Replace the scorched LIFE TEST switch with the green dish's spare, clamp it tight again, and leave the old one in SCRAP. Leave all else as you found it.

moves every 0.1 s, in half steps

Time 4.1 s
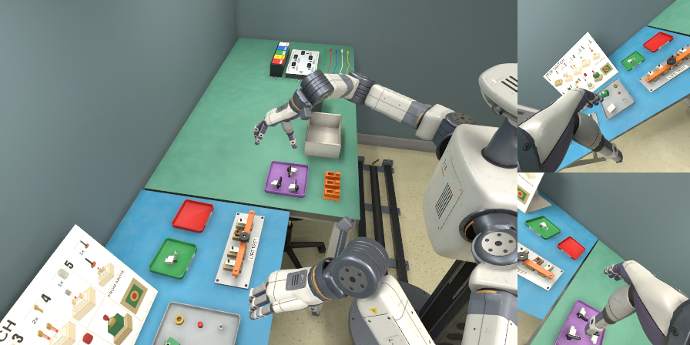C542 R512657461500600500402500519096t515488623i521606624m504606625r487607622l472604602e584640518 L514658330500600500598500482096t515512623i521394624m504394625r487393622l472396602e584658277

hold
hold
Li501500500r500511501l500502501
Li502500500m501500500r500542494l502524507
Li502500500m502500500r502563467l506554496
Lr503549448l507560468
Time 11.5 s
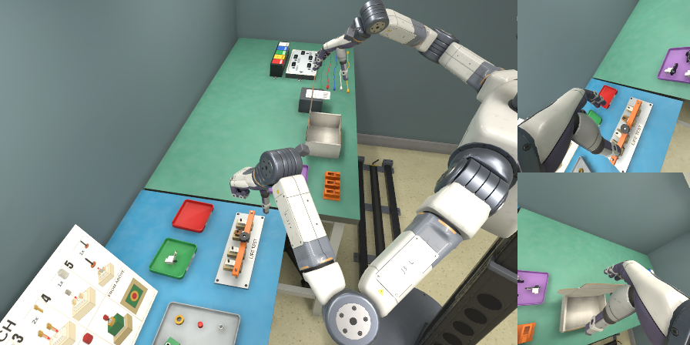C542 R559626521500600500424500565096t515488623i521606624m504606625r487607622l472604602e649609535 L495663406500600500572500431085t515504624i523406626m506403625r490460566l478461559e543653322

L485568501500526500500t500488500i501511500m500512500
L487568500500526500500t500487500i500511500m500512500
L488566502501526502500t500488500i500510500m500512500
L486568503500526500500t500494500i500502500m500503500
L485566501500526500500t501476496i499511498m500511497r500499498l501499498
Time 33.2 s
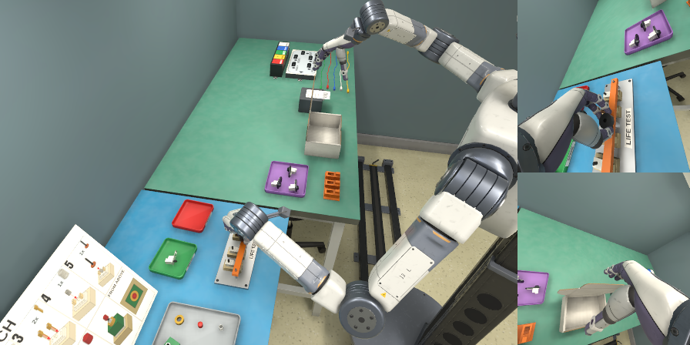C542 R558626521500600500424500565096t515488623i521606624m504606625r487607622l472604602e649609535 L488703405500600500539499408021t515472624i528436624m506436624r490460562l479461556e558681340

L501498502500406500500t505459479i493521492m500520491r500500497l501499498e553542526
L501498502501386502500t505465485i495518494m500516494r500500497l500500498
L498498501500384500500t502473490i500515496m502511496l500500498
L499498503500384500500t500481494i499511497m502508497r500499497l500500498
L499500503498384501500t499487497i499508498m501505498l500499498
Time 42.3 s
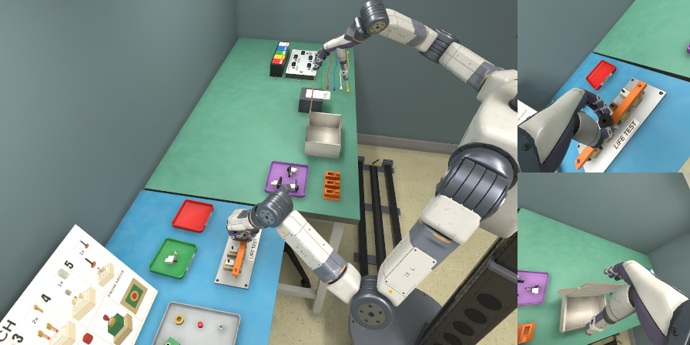C542 R559626521500600500424500565096t515488623i521606624m504606625r487607622l472604602e649609535 L489703405501600500591499460022t517471624i524435625m506433625r490459558l478459553e569691351

L497498499498384501500t500479493i498509498m500511496
L497498499498384501500t500476491i499510497m500512495r499499499l500499499e502508605
L499498498498386501500t500475491e479492587
L499498498498386501500t500476491r500499499
L499498496498384501500t501474490i498511496m499514494e468472599
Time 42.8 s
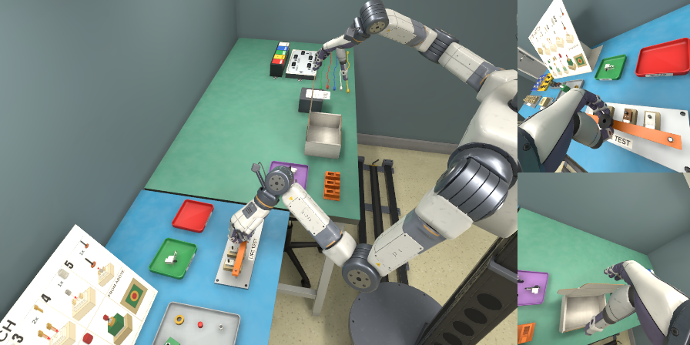C542 R559626521500600500424500565096t515488623i521606624m504606625r487607622l472604602e649609535 L488703406500600501581499559023t516472624i524435625m507433625r490458556l478458551e569692376

L497496497500382500500t501475491i498510497m499513495e478462628
L496496495500384500500t500480494i498507498m499510496e493444661
L499496496500386500500t501476492i498508498m500511496e493420671
L501498496497388499500t502475491e476396646
L501498497497388499500t502479493i499506498m500509496e455380617
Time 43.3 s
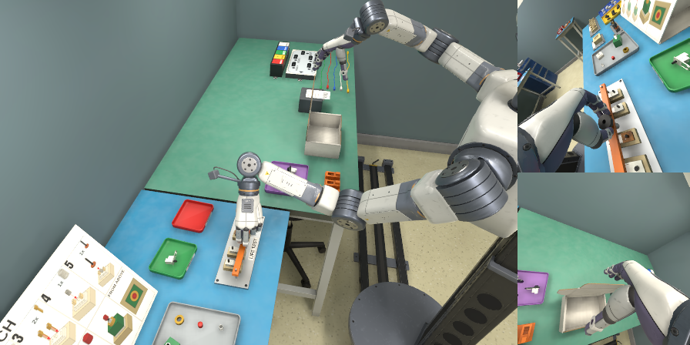C542 R559626521500600500424500565096t515488623i521606624m504606625r487607622l472604602e649609535 L488702405500600502489498599023t515472624i523436625m506434625r490457556l478458551e564675414

L502498499497400499500t501486496i500504499m500506498e446384577
L502498499497432499500t500497500i500501500m500502500e458418539
L502498499498464501500t500502500i500499500m500499500
L502498499500498500500t500504500i499497500m500497500
L502498499500528500500t500506500i499495500m500495500r500500501l500500501e521530493
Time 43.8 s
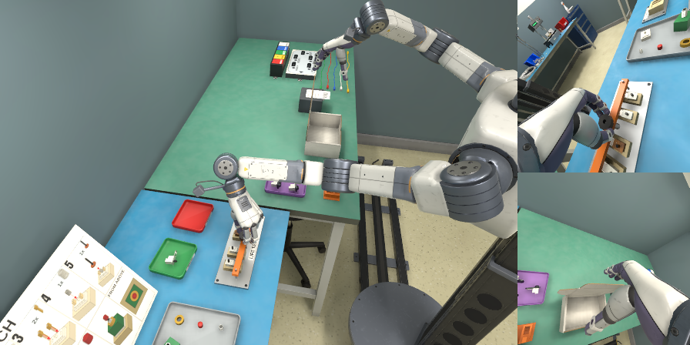C542 R559626520500600500424500565096t515488623i521606624m504606625r487607622l472604602e649609535 L488702405500600500442500582028t515475624i524433625m506431625r490457556l478458551e556658425

L501500497500568500500i500494500r500500503l501502503e547574471
L499502498500600500500t500502500m500498500r500501503l501503504e562608441
L500500500500612500500i500498500r500502506l500501504e558616411
L500500500500616500500r500501504l500500503e543608378
L500500500500616500500r500500504l500500503e526590358
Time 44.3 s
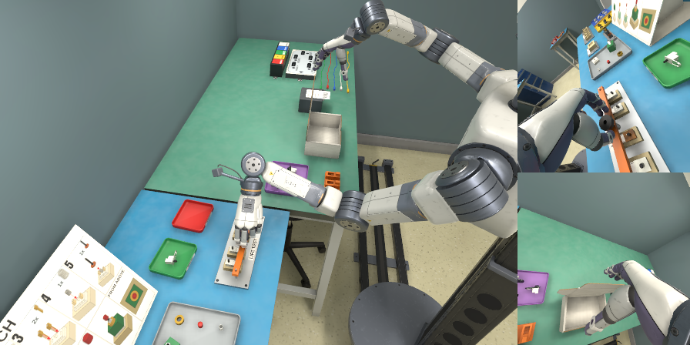C542 R559626521500600500424500565096t515488623i521606624m504606625r487607622l472604602e649609535 L488702405500600500521500598036t515479624i523427625m506427625r490459562l478460556e568682407

L501502502500618500500r500500502e522570359
L503502501500616500500r500500502l500500502
L500498500502614499500r500500502e516532378
L497498499503612501500e498516363
L497498497503616501500r500501501l501501501
